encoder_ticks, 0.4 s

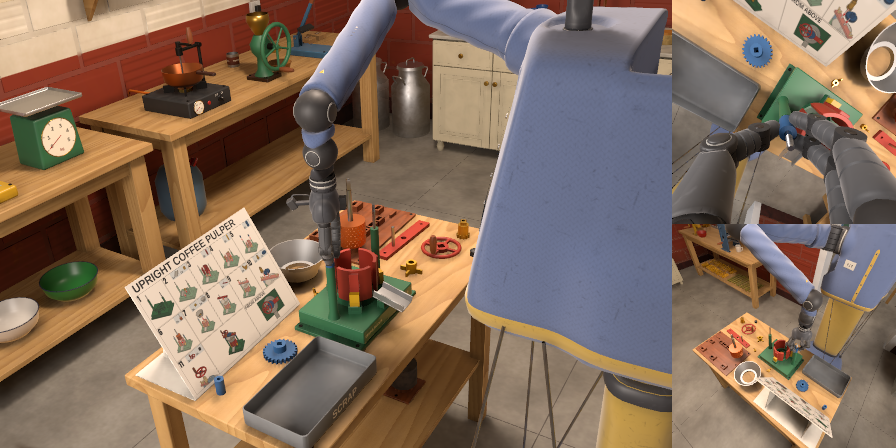R joints 105 26 -120 124 -65 -2 -113, 594 -88 227, 2 -4 -100, 45 -89 4, 8, tips 0 -16 176, 15 16 178, -15 15 178. Torso joints 800. Base. Camera -177 1094 1057, 47 -75 -47, -86 -50 -6
3243,2343,677,3454,1305,2020,765,8,0,-16,176,15,16,178,-15,15,178,800,0,0,2048

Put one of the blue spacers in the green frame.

3241,2344,677,3453,1306,2019,763,13,0,-19,176,15,19,178,-15,18,178,800,0,0,2048
